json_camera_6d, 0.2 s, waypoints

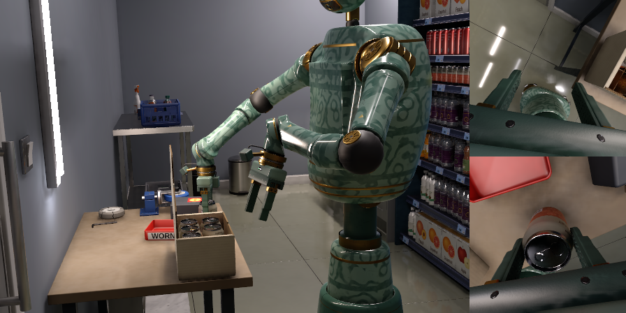R -96 183 2010, 3 99 16, 13 -17 98, 64. L 55 138 1430, -28 96 5, -38 -16 91, 75. Base. Camera 1417, -4 -98 -18
{"right": {"position": [-0.096, 0.183, 2.010], "rotation": [-0.990, 0.009, 0.138, 0.134, -0.168, 0.977], "gripper": 0.064}, "left": {"position": [0.055, 0.138, 1.430], "rotation": [-0.880, -0.240, -0.409, -0.380, -0.159, 0.911], "gripper": 0.075}, "base": [0.000, 0.000, 0.000]}

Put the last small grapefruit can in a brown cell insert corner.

{"right": {"position": [-0.097, 0.177, 2.008], "rotation": [-0.990, 0.010, 0.138, 0.134, -0.169, 0.976], "gripper": 0.054}, "left": {"position": [0.055, 0.138, 1.430], "rotation": [-0.880, -0.240, -0.410, -0.380, -0.159, 0.911], "gripper": 0.075}, "base": [0.000, 0.000, 0.001]}
